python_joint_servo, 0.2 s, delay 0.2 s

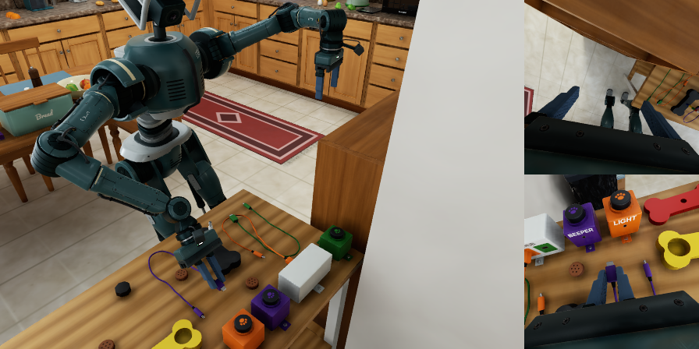R joints 85 69 -120 102 -151 39 84, 519 -405 57, 64 -13 -76, -20 -98 0, 18. L joints 117 34 -103 76 -69 98 -139, 526 207 364, 0 0 -100, 0 -100 0, 110. Torso joints 389. Base. Camera 951 -886 820, -43 70 -56, 85 52 0
right.servo_j([1.483, 1.201, -2.095, 1.784, -2.639, 0.681, 1.472])
right.gripper.move(0.018)
left.servo_j([2.047, 0.595, -1.798, 1.326, -1.202, 1.712, -2.428])
left.gripper.move(0.110)
torso.move(0.389)
base.move(0.000, 0.000, 0.000)

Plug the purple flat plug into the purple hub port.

right.servo_j([1.763, 1.340, -2.077, 1.955, -2.330, 0.855, 1.168])
right.gripper.move(0.000)
left.servo_j([2.048, 0.594, -1.798, 1.325, -1.202, 1.713, -2.429])
